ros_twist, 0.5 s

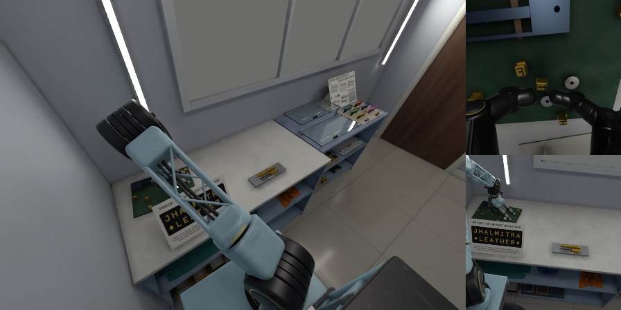R 779 144 853, -1 -1 -100, -24 -97 1, 16, tips 0 -21 158, 30 125 157, 0 18 160, -30 123 158. Base. Camera 11 161 1731, 62 -37 -69, -52 -86 0

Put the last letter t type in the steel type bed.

twist: {linear: {x: 0.000, y: 0.001, z: -0.001}, angular: {x: 0.00, y: 0.00, z: 0.01}}
gripper: {position: 0.016}
thumb: {thumb_x: 0.000, thumb_y: 0.000, thumb_z: 0.000}
index: {index_x: 0.000, index_y: 0.000, index_z: 0.000}
middle: {middle_x: 0.000, middle_y: 0.000, middle_z: 0.000}
ring: {ring_x: 0.000, ring_y: 0.000, ring_z: 0.000}
cmd_vel: {linear: {x: 0.000, y: 0.000}, angular: {z: 0.000}}
